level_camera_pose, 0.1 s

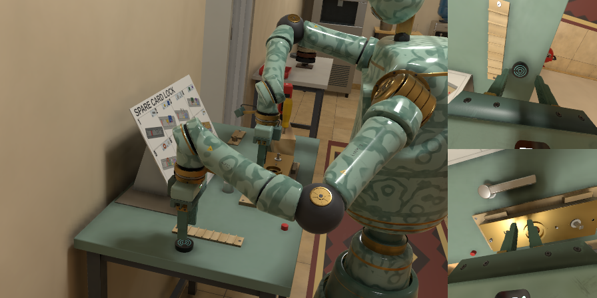R 151 533 1243, -1 100 1, 25 0 97, 21. L -38 554 895, -1 100 0, -25 0 -97, 55. Base. Camera 613, 3 37 93, 100 -8 0
R538633561499600501525500597021 L490638474499600500475500403055 B500500500

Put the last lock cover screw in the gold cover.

R536633574499600501525499597021 L491638474499600500475500403055
